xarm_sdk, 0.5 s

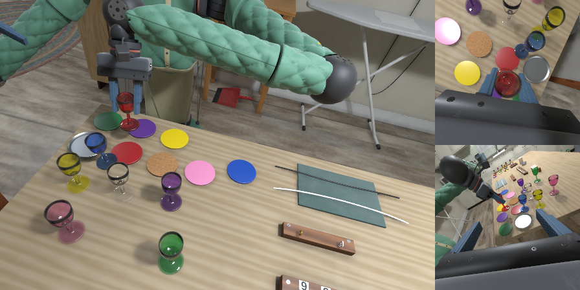R 605 -234 205, 21 93 -29, 93 -28 -23, 110. L 621 27 118, 40 2 -92, 3 -100 -1, 40. Camera 1097 212 519, -70 8 -71, -4 99 14
right.set_servo_cartesian([605.2, -233.7, 204.6, -141.5, -68.3, 37.1])
right.set_gripper_position(850)
left.set_servo_cartesian([620.9, 26.9, 118.0, -179.4, -23.5, 1.3])
left.set_gripper_position(309)

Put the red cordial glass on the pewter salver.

right.set_servo_cartesian([605.7, -233.5, 205.0, -141.7, -68.3, 37.2])
left.set_servo_cartesian([659.3, -66.4, 107.8, -179.7, -23.8, 1.9])
left.set_gripper_position(263)
